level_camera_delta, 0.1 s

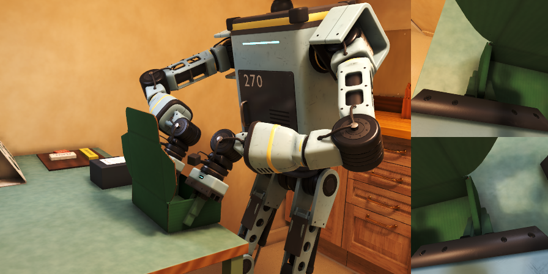R -155 377 1070, -48 83 -29, -52 0 85, 9. L -40 376 876, -48 83 -29, -53 -1 85, 9. Base. Camera 1205, 0 19 98, 100 -2 0

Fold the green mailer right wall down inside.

R498501499499500502491 L500505502501501500491 B517471500
